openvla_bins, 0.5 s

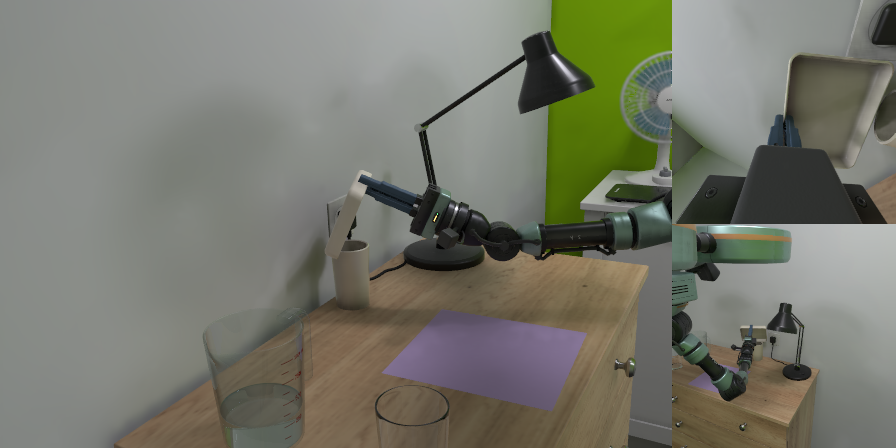R 47 -66 1106, -92 -39 2, -36 87 33, 2. Camera 486, -6 -96 -29

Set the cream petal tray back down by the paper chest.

109 117 127 120 144 78 0
